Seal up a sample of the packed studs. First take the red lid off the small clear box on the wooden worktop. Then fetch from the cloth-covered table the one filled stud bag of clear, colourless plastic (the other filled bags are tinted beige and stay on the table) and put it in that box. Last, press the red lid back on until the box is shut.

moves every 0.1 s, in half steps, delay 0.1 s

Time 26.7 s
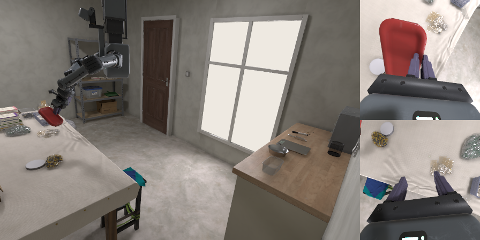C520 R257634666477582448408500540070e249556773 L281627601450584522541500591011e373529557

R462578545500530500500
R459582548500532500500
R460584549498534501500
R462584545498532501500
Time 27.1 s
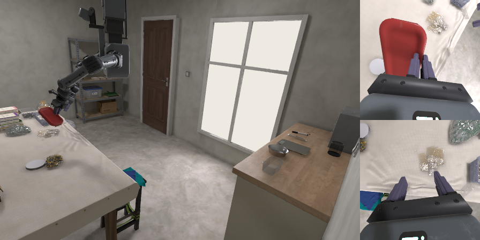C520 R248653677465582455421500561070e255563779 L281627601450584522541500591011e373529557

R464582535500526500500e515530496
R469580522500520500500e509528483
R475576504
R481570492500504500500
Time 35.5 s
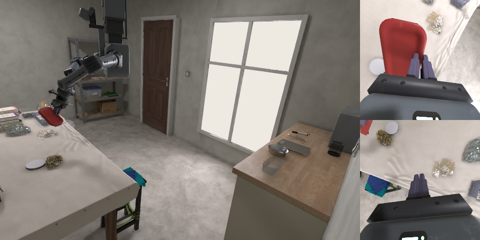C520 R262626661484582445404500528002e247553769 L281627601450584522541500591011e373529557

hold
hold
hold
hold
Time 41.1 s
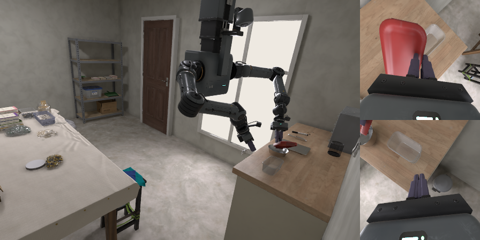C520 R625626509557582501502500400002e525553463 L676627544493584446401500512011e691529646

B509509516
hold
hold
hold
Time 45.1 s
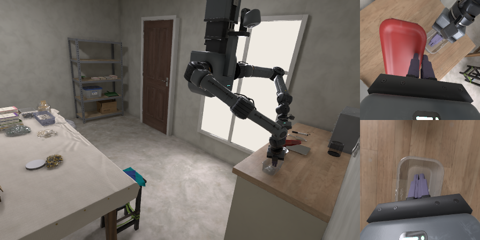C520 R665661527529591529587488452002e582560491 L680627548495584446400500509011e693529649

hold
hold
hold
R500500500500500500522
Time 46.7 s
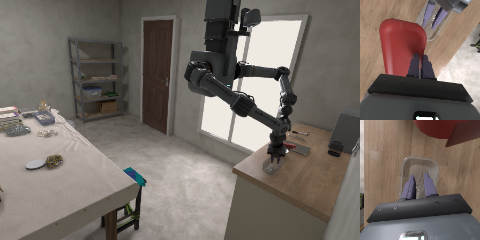C520 R663650525529591529587488451024e577553482 L677632550492596472410505543011e695527631

R463444463510528497500 L494510505518520491500
R456448453515536496500 L495510506518522491500
R452450449518540496500 L495510506517522492500
R452452449519542495500 L495508506517520492500
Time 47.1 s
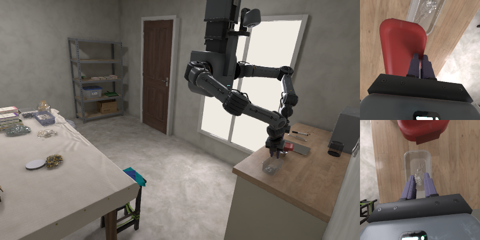C520 R654637516539588528572491431024e559550469 L676634552495599487419504558011e695525620

R455456452516540495500 L494508505515518493500
R457460455515536496500 L495508504513516495500
R469468466512528496500 L498506504511512494500
R481480479509518498500 L500502503508508497500
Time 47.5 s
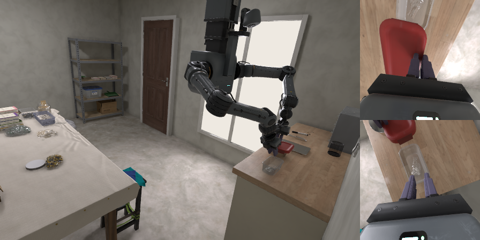C520 R644627505550583526548498413024e541549462 L675636553499600498427501569011e694524611

R493492491504508499500
hold
hold
R488502494500500500510 L482502484498500501500
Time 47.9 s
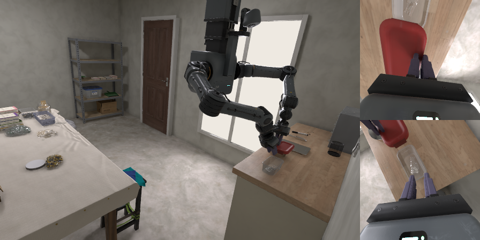C520 R643626503552582525543500410024e538549462 L675636553500600500429500571011e693524610

R474502483500500500535 L465502464
R450502465 L447504442497502502500
R436502456500500500540 L437504430495500504500
R427502453500500500540 L431504427495500504500
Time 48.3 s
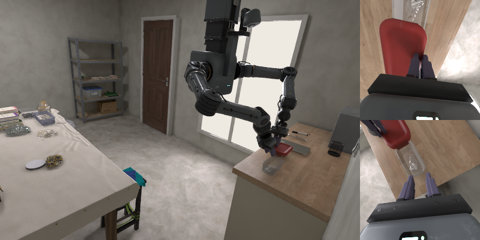C520 R635626498552582525543500410045e527548460 L666637543498600498430500571011e690527599

R432502455500500500540 L434506432495500504500
R450502465500500500527 L450514445497500502500
R470502478 L464520460497500502500
R485500491 L476520476
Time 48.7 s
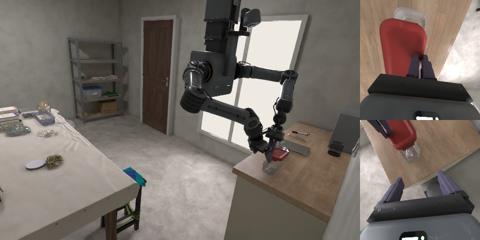C520 R621626489552582525543500410094e515546460 L652640529496600496429500571011e684531587

L487518487
R500500500 L495520494
L498520497
L495512497
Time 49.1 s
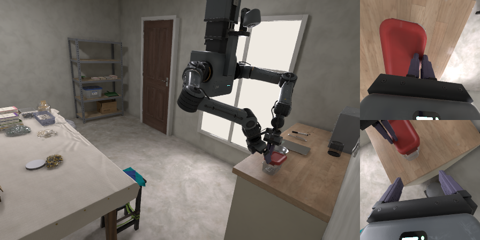C520 R620626488552582525543500410094e514546460 L650644527495600495429500571011e683534585

L491506492502500499500
L491502489504500499500
L491500489508500501500
L497500492512500503500
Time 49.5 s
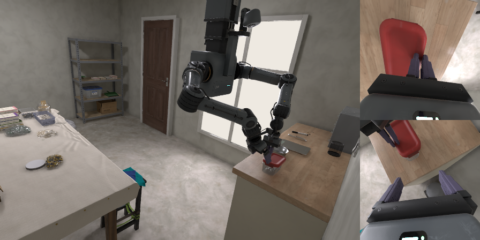C520 R620626488552582525543500410094e514546460 L649645525495600499429497571011e680535581

L502500496516502505500
L503500498515502506500
L500500500509500505500
L497502505505500503500
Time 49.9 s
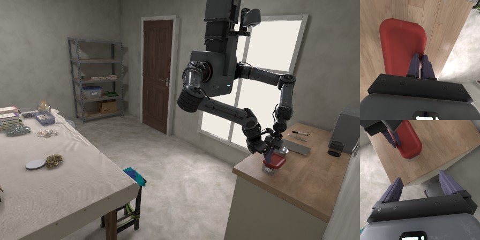C520 R620626488552582525543500410094e514546460 L649645524492599508430488571011e676536576

L493502508
L492504509499500498500
L493506508494500495500
L495510506491500492500
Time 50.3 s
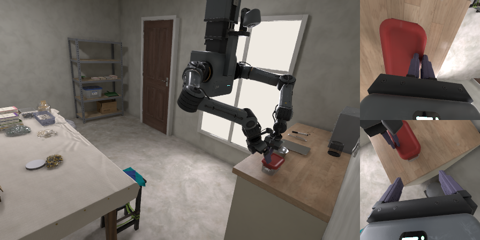C520 R620626488552582525543500410094e514546460 L647646526492599509430488571011e677536577

L498514504490500490500
L498514501490500490500
L498512501491500492500
hold
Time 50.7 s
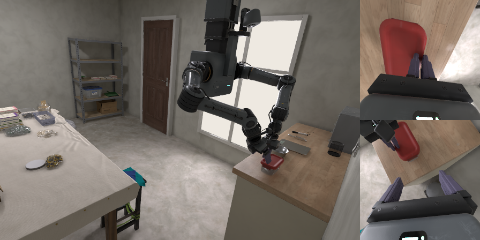C520 R620626488552582525543500410094e514546460 L647649526499600501430498571011e678538578

L500502500499500498500
hold
hold
L500500500500500500515
hold
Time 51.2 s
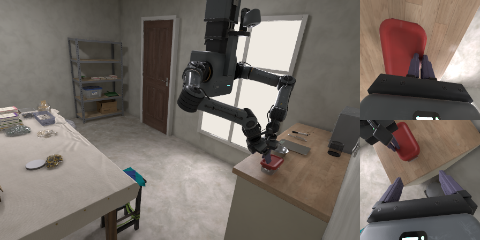C520 R620626488552582525543500410094e514546460 L647649526500600500430500571011e678538579

hold
hold
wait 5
L500498500
hold
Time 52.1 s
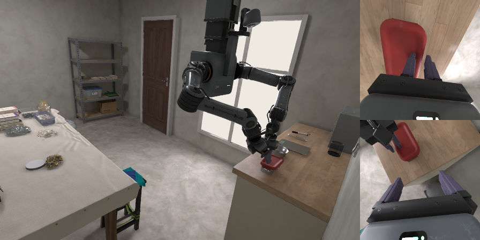C520 R620626488552582525543500410094e514546460 L647649526500600500430500571026e678538579

L502492499
L505486496
L520488487
L534494479
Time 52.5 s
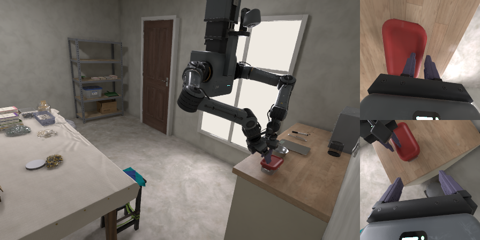C520 R620626488552582525543500410094e514546460 L648647526500600500430500571026e678536579

L542502475500498500500
L537508479
L520512487
L506514495
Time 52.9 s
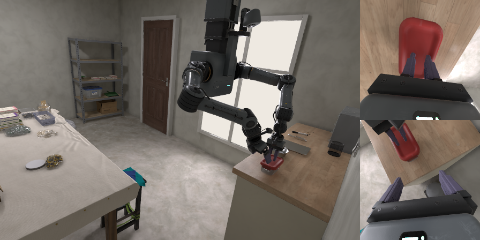C520 R620626488552582525543500410094e514546460 L656648521500600500429500571026e677537578

L500514500
L500514500
L500514500
L500518503
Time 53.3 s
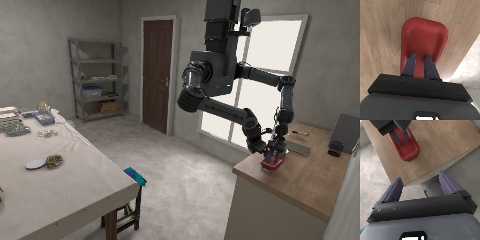C520 R621626488552582525543500410094e514546460 L656650520500600500429500571026e677538577

hold
L500516503
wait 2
L500508503
L500496503498500501507
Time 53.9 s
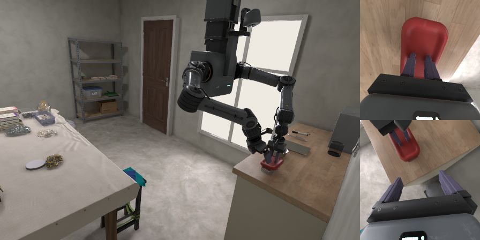C520 R620627488552582525543500410094e514546460 L656650520500600500429500571026e677538577

L502476509495496504500
L505456516491492507525
L511448527480488513500
L511450537474482518526
